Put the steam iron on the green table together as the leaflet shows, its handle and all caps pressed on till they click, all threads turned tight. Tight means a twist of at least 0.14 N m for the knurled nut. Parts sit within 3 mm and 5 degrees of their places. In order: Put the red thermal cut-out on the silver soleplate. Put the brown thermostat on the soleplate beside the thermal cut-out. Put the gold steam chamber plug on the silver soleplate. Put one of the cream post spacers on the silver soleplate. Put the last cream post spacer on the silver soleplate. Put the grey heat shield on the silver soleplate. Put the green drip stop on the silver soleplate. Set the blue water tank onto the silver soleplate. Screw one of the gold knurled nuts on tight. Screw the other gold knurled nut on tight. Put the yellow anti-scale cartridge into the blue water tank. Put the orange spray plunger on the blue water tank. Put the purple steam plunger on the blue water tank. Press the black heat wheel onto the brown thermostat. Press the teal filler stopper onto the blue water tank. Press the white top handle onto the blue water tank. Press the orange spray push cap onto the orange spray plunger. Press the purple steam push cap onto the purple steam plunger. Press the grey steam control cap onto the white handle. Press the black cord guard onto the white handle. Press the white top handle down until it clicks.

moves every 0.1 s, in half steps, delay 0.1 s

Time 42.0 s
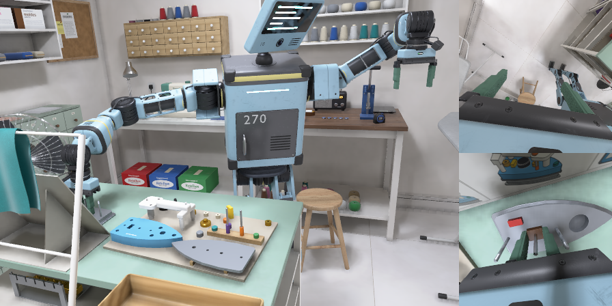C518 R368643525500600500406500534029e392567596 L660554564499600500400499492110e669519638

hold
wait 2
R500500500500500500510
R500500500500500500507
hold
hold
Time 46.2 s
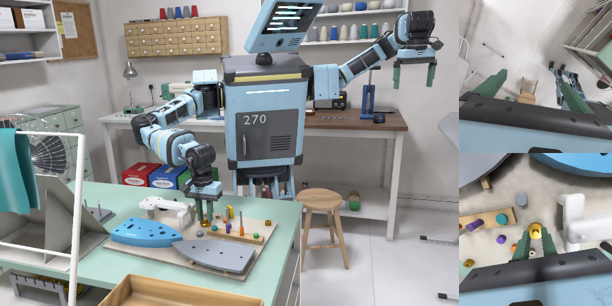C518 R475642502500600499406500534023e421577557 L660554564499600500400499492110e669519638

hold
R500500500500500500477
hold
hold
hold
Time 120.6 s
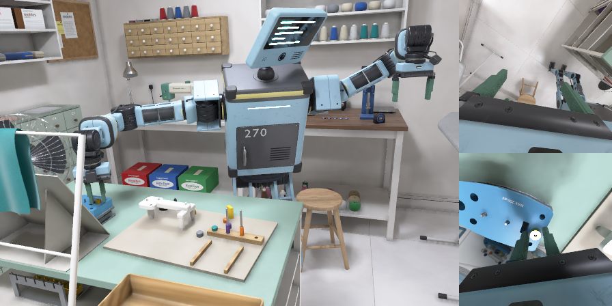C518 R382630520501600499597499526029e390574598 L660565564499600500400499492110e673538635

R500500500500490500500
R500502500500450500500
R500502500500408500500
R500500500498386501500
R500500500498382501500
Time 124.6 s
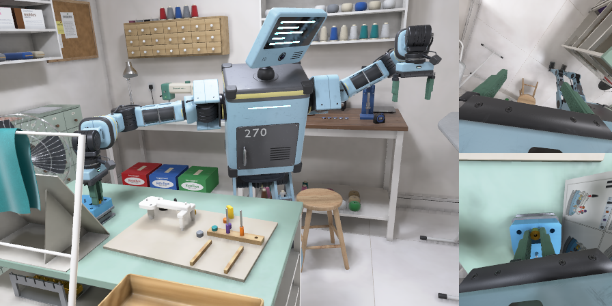C518 R382630520501600499462499407019e390574598 L660565564499600500400499492110e673538635

R500500500502620499500
R500500500500620500500
R500500500500618500500
R500500500501618497500
R500500500501620497500
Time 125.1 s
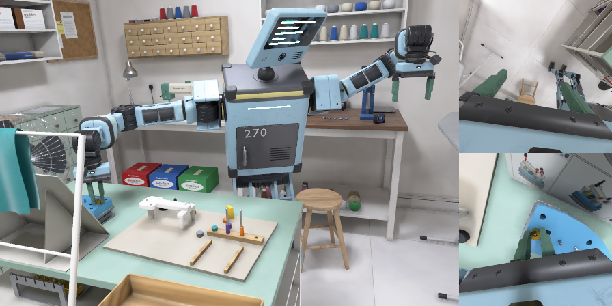C518 R382630521500600499402500481019e390574598 L660565564499600500400499492110e673538635

R500500500502618499500
R500500500502618499500
R500500500500618500500
R500500500500620500500
R500500500500620500500
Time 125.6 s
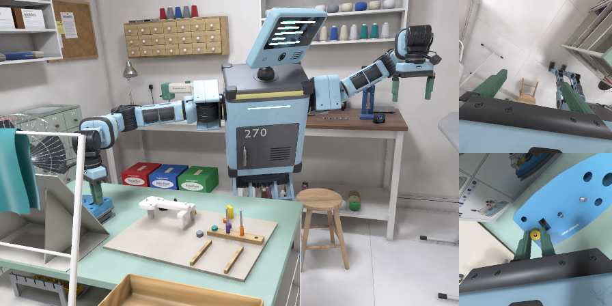C518 R382630521501600499438501579019e390575598 L660565564499600500400499492110e673538635

R500500500500620500500
R500500500501618497500
R500500500502618499500e497494499
R500500500500618500500
R500500500500620500500
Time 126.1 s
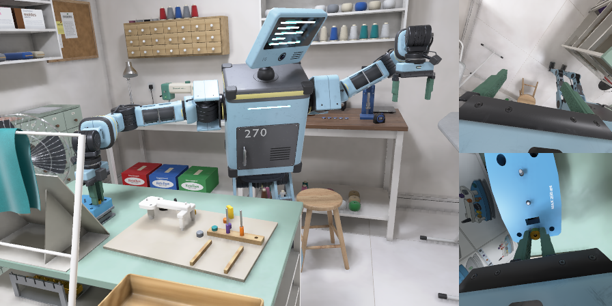C518 R382630520501600499541500591019e390574598 L660565564499600500400499492110e673538635

R500500500502620499500
R500500500502610499500
R500500500502570499500
R500500500500526500500
hold
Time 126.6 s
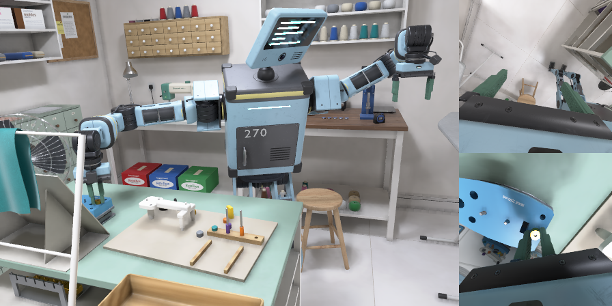C518 R382631520501600499596500527019e390574598 L660565564499600500400499492110e673538635

hold
R500500500500500500500
hold
R500500500500500500510
hold
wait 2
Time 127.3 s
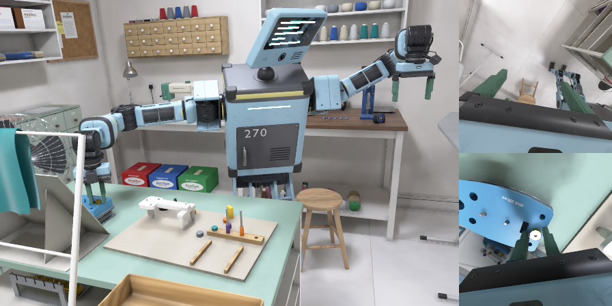C518 R382631520501600499596500527029e390574598 L660565564499600500400499492110e673538635

R500500500500474500500
R500500500500428500500
R500500500500394500500
R500500500500382500500
R500500500500380500500
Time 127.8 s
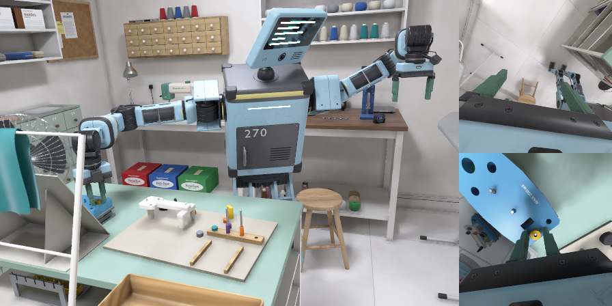C518 R382631520501600499558500581029e390574598 L660565564499600500400499492110e673538635

R500500500498382501500
R500500500498382501500
R500500500500380500500
R500500500500380500500
R500500500500382500500
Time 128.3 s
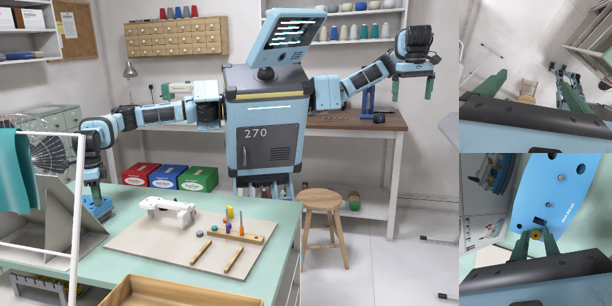C518 R382631520501600499464501593029e390575598 L660565564499600500400499492110e673538635

R500500500500382500500
R500500500500382500500
R500500500498382501500
R500500500498382501500
R501500502500380500500
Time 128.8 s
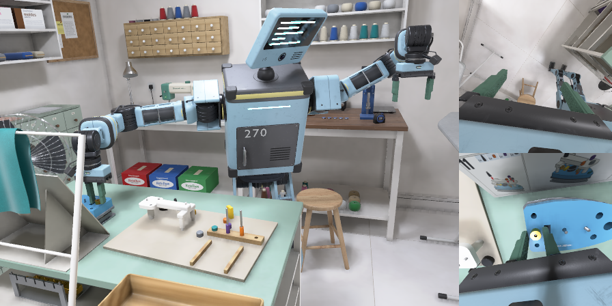C518 R382631520501600499401501511029e390575598 L660565564499600500400499492110e673538635

R500500500500380500500
R500500500498382501500e498494501
R500500500498382501500
R500498500498382501500
R500502500501382502500
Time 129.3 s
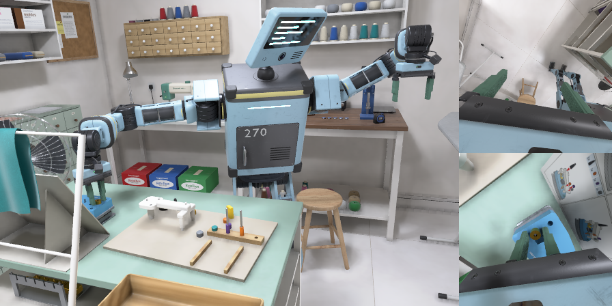C518 R382630520501600499455500411029e390574598 L660565564499600500400499492110e673538635

R500500500500382500500
R500500500500380500500
R498500501498380501500
R500500500498382501500
R500500500498382501500
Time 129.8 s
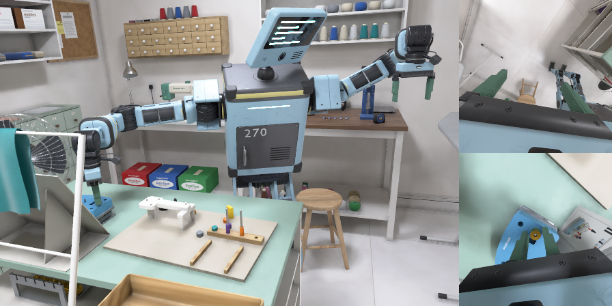C518 R382631521501600499551499414029e390575598 L660565564499600500400499492110e673538635

R500500500498382501500
R500500500500408500472
R500500500500454500500
hold
hold
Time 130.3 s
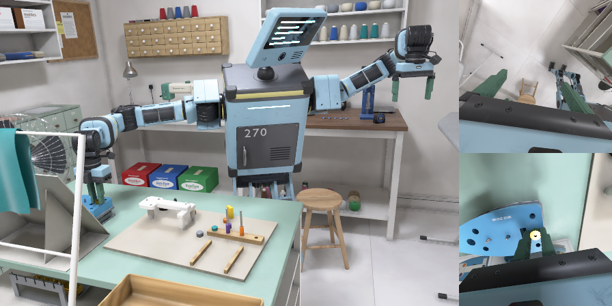C518 R382630520501600499596499472020e390575598 L660565564499600500400499492110e673538635

R500500500500528500500
R500500500500574500500
R500500500502606499500
R500500500502618499500
R500500500500618500500
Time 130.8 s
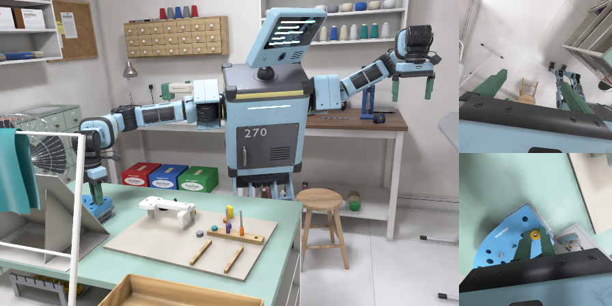C518 R382631520501600499556499417019e390575598 L660565564499600500400499492110e673538635

R500500500500618500500e498494501
R500500500502620499500
R500500500502620499500 L500500500
R500500500500618500500
R500500500500618500500
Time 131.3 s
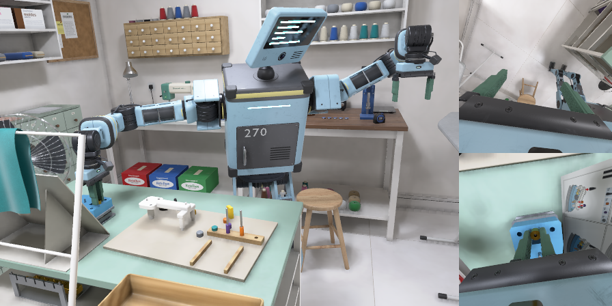C518 R382631520501600499462499408019e390574598 L660565564499600500400499492110e673538635

R500500500502618499500
R500500500502618499500
R500500500502618499500
R500500500499620498500
R500500500499620498500
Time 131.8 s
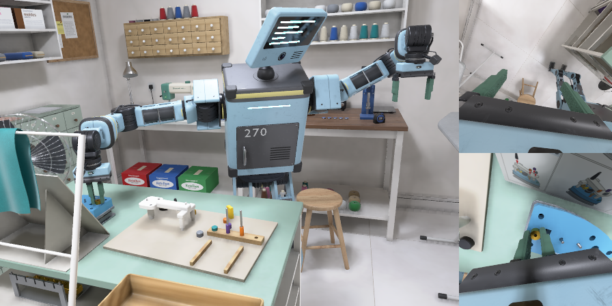C518 R382631520500600499400500492019e390575598 L660565564499600500400499492110e673538635

R500500500502618499500
R500500500502620499500
R500500500501620497500
R500500500499618498500
R500500500500618500500e496494502
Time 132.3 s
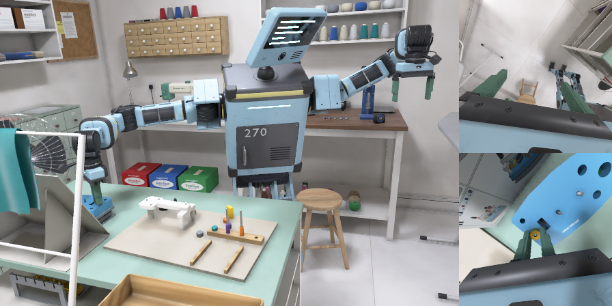C518 R382631520501600499448501585019e390575598 L660565564499600500400499492110e673538635

R500500500500618500500
R500500500500620500500
R500500500502620499500
R500500500502620499500
R500500500500618500500
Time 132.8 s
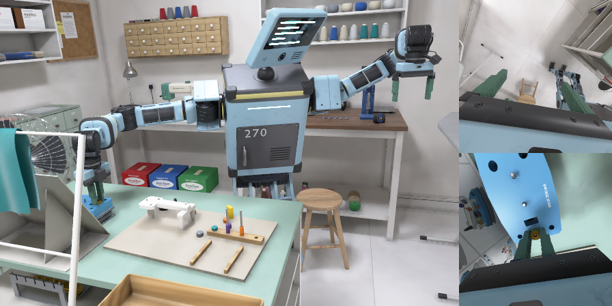C518 R382631520501600499552500585019e390574598 L660565564499600500400499492110e673538635

R500500500500618500500
R500500500500592500500
R500500500500546500500
hold
hold
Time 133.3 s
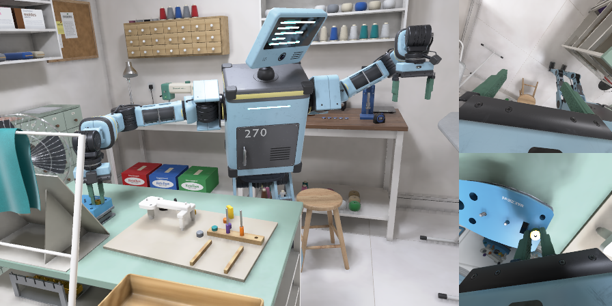C518 R382631520500600499596500526019e390574598 L660565564499600500400499492110e673538635

hold
hold
hold
R498500501
hold
hold
R498500501500500500510
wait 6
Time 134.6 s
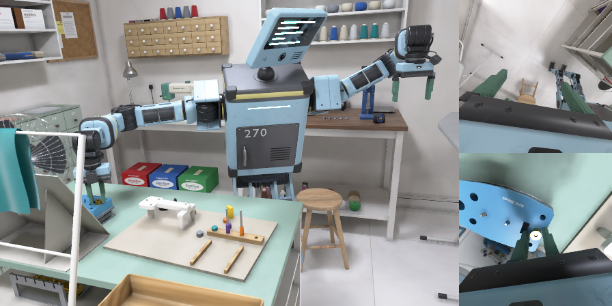C518 R382631521500600499596500527029e390574598 L660565564499600500400499492110e673538635

hold
R502500499500474500500
R502500499500428500500
R500500500500394500500
R500500500500384500500
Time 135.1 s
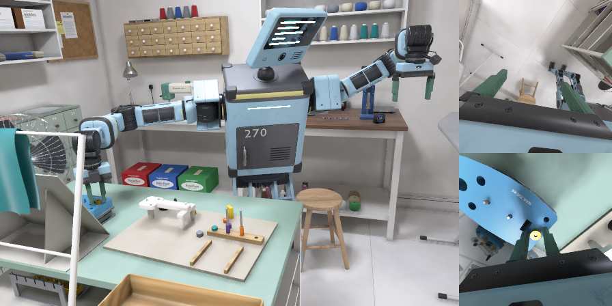C518 R382631521500600499575500566029e390575598 L660565564499600500400499492110e673538635

R500500500500382500500
R500502500500380500500
R500500500500380500500
R500500500498380501500
R500500500498382501500
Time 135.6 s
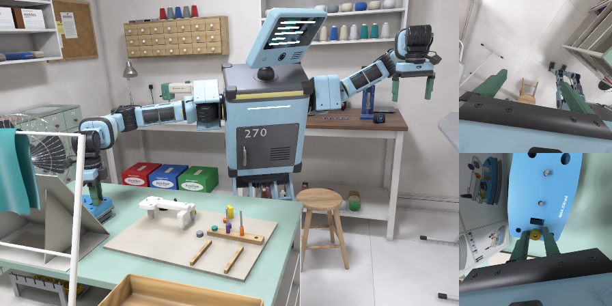C518 R382631520501600499485501599029e390575598 L660565564499600500400499492110e673538635

R500500500500382500500e497494499
R500500500500382500500
R500498500500382500500
R500502500500382500500
R500500500498382501500
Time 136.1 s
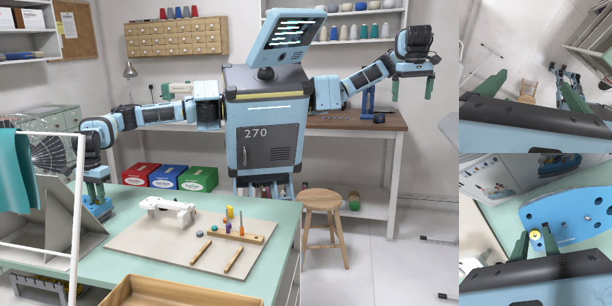C518 R382631521501600499402501521029e390574598 L660565564499600500400499492110e673538635

R500500500498380501500
R500500500498380501500
R500500500500382500500
R500500500501382502500
R500500500498382501500
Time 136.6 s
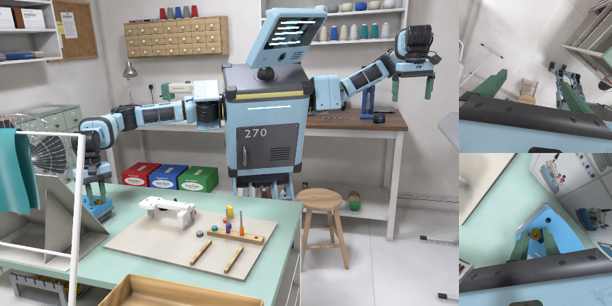C518 R382631521501600500437500423029e390574598 L660565564499600500400499492110e673538635

R500500500498380501500
R500500500498382501500
R500500500500382500500
R500500500500382500500
R500500500498382501500
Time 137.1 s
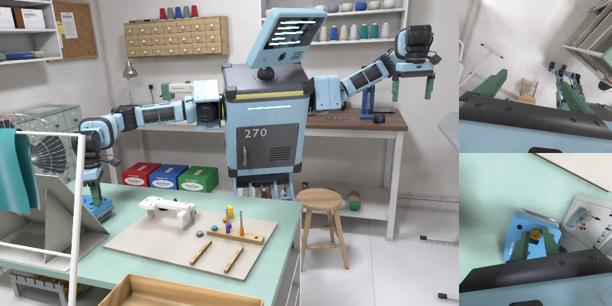C518 R382631521501600499530499405029e390575598 L660565564499600500400499492110e673538635

R500500500498380501500
R500500500498382501500
R500500500500408500472
R500500500500454500500
hold
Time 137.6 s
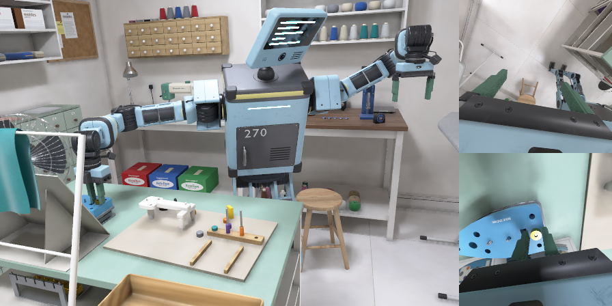C518 R382631521501600499596499471020e390575598 L660565564499600500400499492110e673538635

hold
R498500501500528500500
R498500501500574500500
R498500501500606500500e498494501
R498500501502618499500
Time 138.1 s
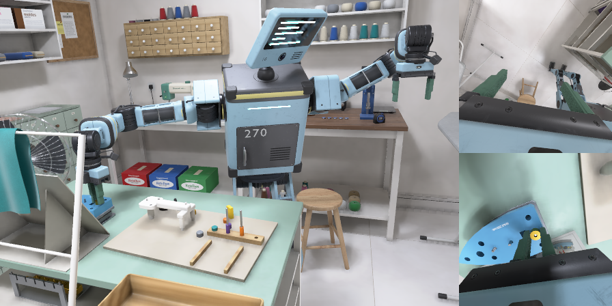C518 R382631520501600499573499432020e390574598 L660565564499600500400499492110e673538635

R498500501502620499500
R498500501502618499500
R498500501500618500500
R498500501502618499500
R498500501502620499500
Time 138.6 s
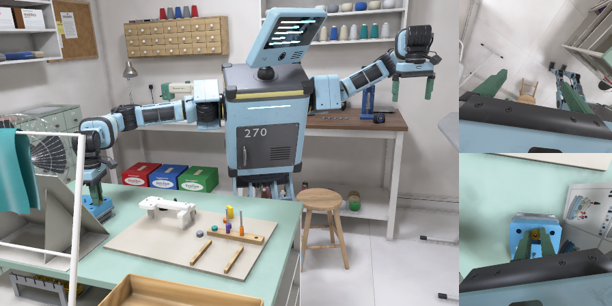C518 R382631520501600499484499401019e390574598 L660565564499600500400499492110e673538635

R498500501502620499500
R498500501502618499500
R498500501502618499500
R498500501502620499500
R498500501502620499500
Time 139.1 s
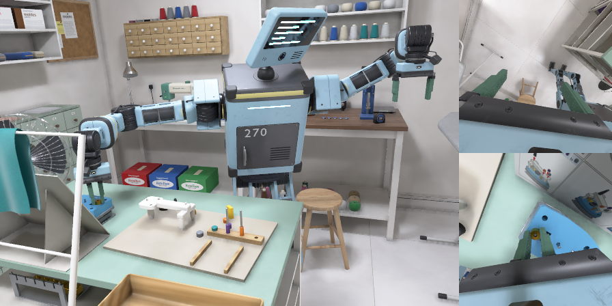C518 R382631520501600499402501481019e390575598 L660565564499600500400499492110e673538635

R498500501502618499500
R498500501502618499500
R498500501502620499500e496494497
R498500501502620499500
R498500501502624499500
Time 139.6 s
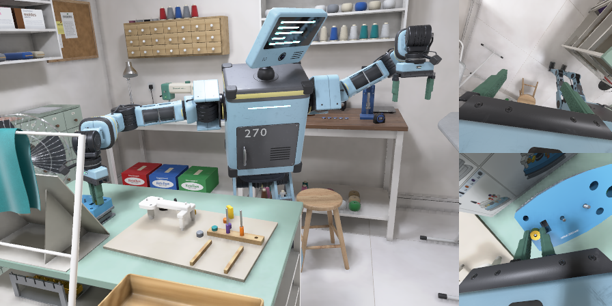C518 R382631520500600499437501578019e390574598 L660565564499600500400499492110e673538635

R498500501502622499500
R498500501500618500500
R498500501500620500500
R498500501500620500500
R498500501500620500500
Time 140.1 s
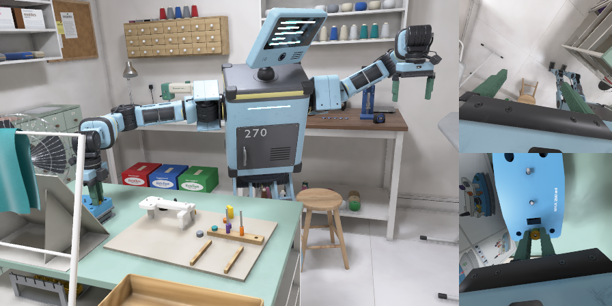C518 R382631520501600499533501595019e390574598 L660565564499600500400499492110e673538635

R498500501502618499500
R498500501502618499500
R498500501500592500500
R498500501500546500500
hold
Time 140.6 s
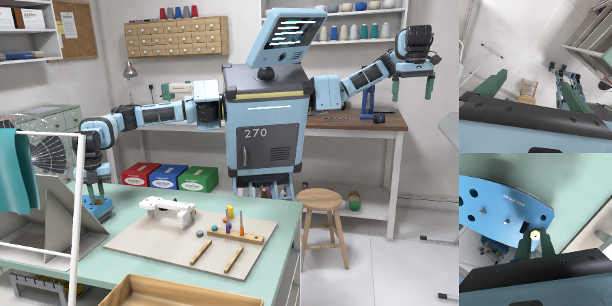C518 R382631520501600499596500527019e390574598 L660565564499600500400499492110e673538635

hold
R498500501500498500510
hold
hold
hold
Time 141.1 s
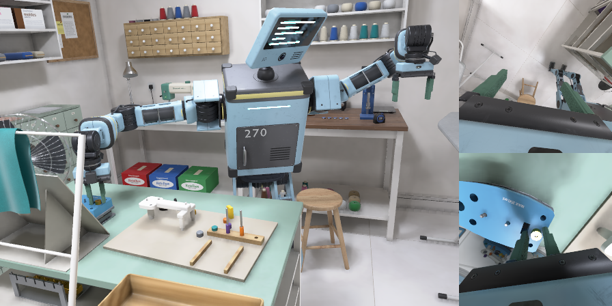C518 R381631521501600499596500526029e390574598 L660565564499600500400499492110e673538635

R502500499500492500500
R502500499500450500500
R500500500500406500500
R500500500500386500500
R500500500500380500500
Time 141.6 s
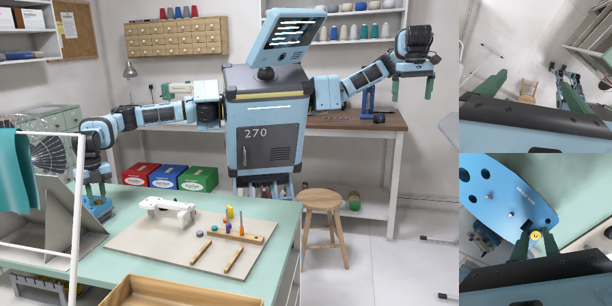C518 R382631521501600499567500574029e390575598 L660565564499600500400499492110e673538635

R500500500498380501500
R500500500498380501500
R500500500500380500500
R500500500500380500500
R500500500500380500500
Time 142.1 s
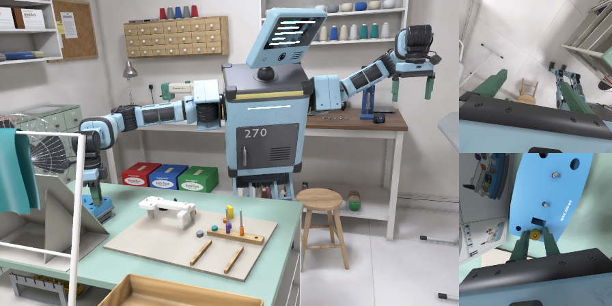C518 R382631521501600499462501593029e390575598 L660565564499600500400499492110e673538635

R500500500498380501500
R500500500498380501500e498494501
R500500500500380500500
R500500500500380500500
R500502500501380502500
